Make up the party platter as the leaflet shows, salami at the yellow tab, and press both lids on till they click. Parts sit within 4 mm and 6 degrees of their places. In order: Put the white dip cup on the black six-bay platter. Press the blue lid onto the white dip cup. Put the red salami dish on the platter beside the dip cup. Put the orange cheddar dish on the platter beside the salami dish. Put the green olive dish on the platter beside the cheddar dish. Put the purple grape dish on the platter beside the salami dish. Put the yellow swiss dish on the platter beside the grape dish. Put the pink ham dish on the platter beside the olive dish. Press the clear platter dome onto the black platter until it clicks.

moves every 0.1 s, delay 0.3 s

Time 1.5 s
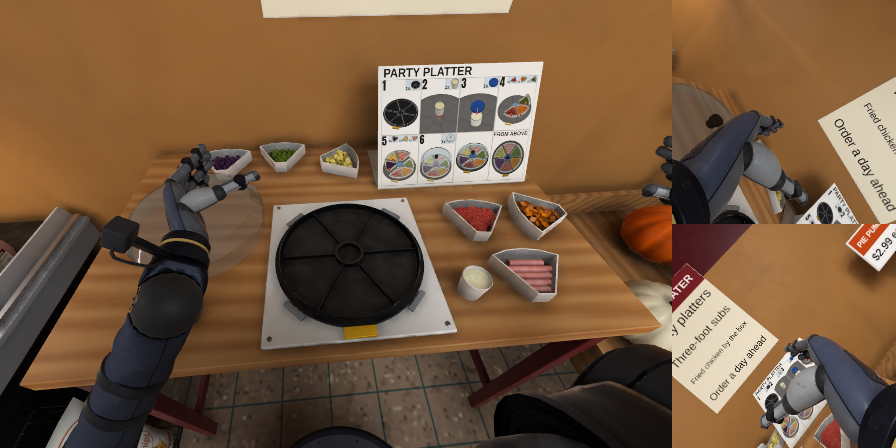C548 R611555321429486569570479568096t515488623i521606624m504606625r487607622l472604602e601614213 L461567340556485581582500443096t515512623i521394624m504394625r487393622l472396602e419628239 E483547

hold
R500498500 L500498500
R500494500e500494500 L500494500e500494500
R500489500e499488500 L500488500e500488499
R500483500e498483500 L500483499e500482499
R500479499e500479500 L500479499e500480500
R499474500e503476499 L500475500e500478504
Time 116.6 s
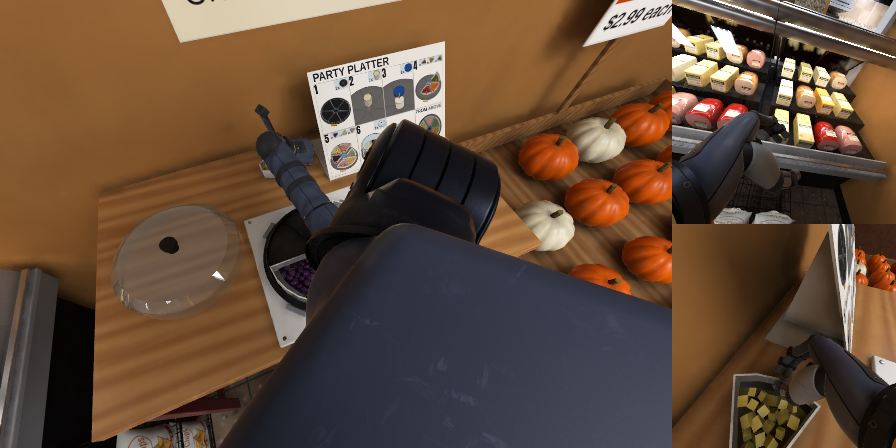C559 R473663411469586540588510547007t515534624i523557625m506557625r490540566l479539560e509627311 L365622188449564557574500567052t515487624i524420625m506420625r490460566l478461560e453589111 E432558

Rt500502499i500498499m500500499
R500500500t501514496i498494497m500496497r500500498l500501498
Rt503526489i497489494m499490494r500500497l500500497
R500499500t504533484i496484492m499486492r500500497
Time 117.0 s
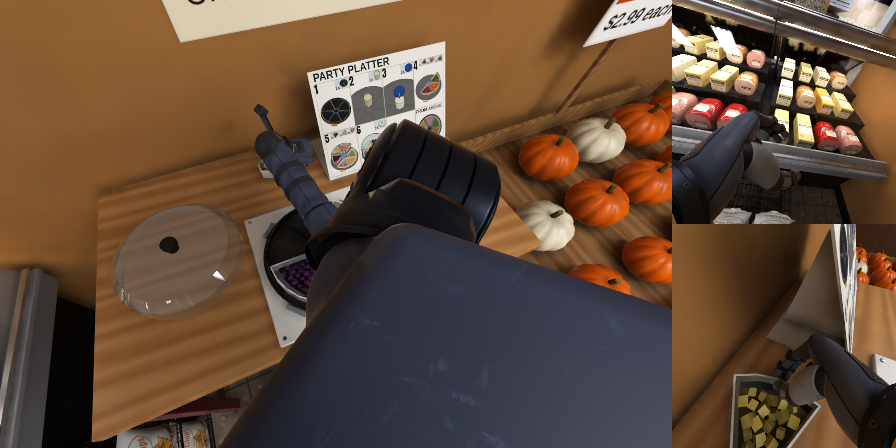C559 R472663410469586540587509548003t515534624i524551626m506552625r490540566l479539560e509627311 L365622188449564557574500567052t515487624i524420625m506420625r490460566l478461560e453589111 E432558

R500493500r500500497l501500497
R500485500m500486492r500500497
R500473499500499500500i497483491m500486492r500500497l501501498
R500462497500496500500r500500497l500501498
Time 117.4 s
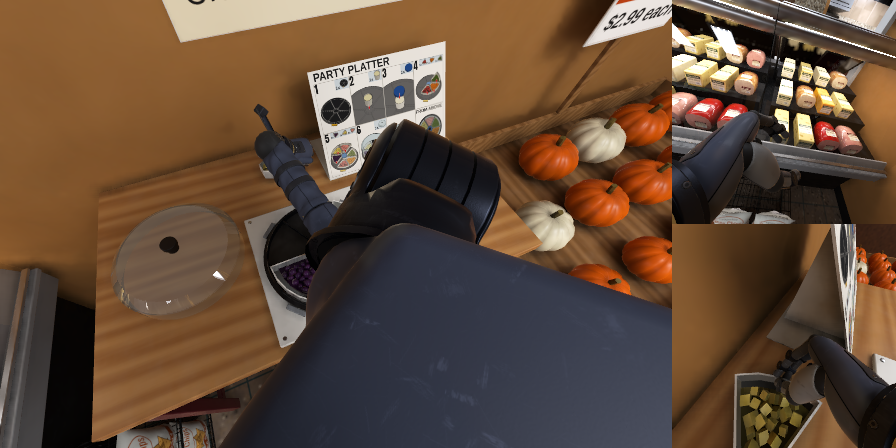C559 R472663410469586540588509547000t514539623i522550624m505551623r490540563l479539557e509627311 L365622188449564557574500567052t515487624i524420625m506420625r490460566l478461560e453589111 E432558

R499459490500490500500l500500498
R499462483500483499500t505531484i496485493r500501498l500500498e520504497
R498473475501476499500e532506492
R497485470501470500500e539506487
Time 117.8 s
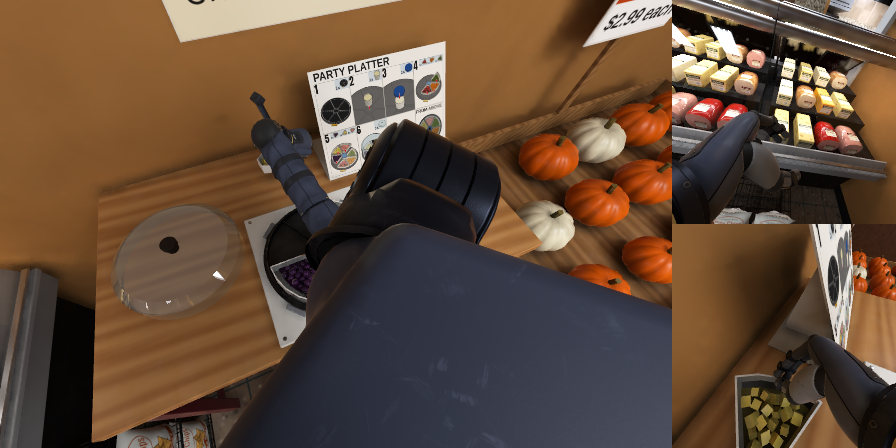C559 R472649409467586539585509552000t514539623i524549624m507551624r490540559l479540554e510627311 L365622188449564557574500567052t515487624i524420625m506420625r490460566l478461560e453589111 E432558

R496494467500467500500i497484492r499501499l500501499e543504486
R495497467501466500500e546500489
R495499467501466500500e546496492
R495500467501466500500t506532483i496486492r500501499l500501499e545492496
